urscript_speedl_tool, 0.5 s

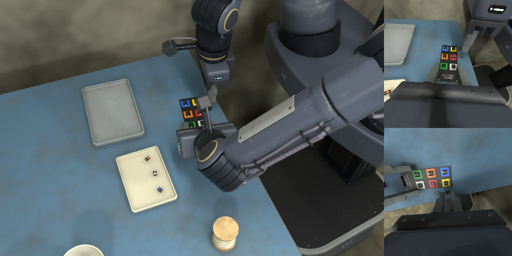R 48 690 631, 0 100 0, -20 0 98, 17. L 20 695 541, -17 57 80, 98 0 20, 42. Camera 1511, 1 79 61, 100 -1 0

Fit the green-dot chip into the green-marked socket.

speedl(in_tool([0.000, -0.058, -0.001, 0.00, 0.00, 0.00]), a=5) # right
rq_move(216) # right
speedl(in_tool([0.000, 0.000, 0.000, 0.00, 0.00, 0.00]), a=5) # left
rq_move(158) # left
